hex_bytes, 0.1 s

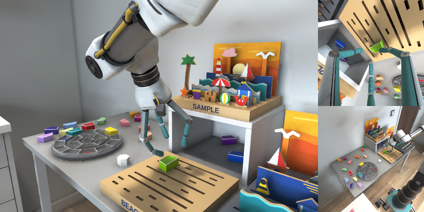R 27 248 581, 26 90 35, -93 14 33, 60, tips 0 -36 199, 31 18 200, -31 18 199. Base. Camera 346, 0 24 97, 100 2 0

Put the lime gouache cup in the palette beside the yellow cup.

8077F581A8128B1A28A8E800800800800800800800800800800800800
